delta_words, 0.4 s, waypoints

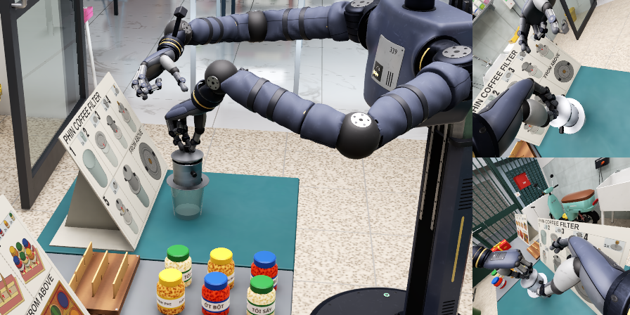R -160 666 1787, 37 48 -80, -91 0 -42, 85, tips 15 -3 124, 24 96 125, 6 96 126, -10 40 66, -21 39 59. L -93 749 1650, -1 100 0, 78 1 -62, 6, tips 15 -36 124, 24 -55 124, 6 -60 125, -10 -43 56, -22 -42 51. Base. Camera 929, 1 43 90, 100 -2 0

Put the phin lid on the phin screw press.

R right 0 open 1t500500500i500500500m500500500r500500499l501500499 L down 4 close 6t500488496i499502500m499510495r500500500l501501501 B500500500
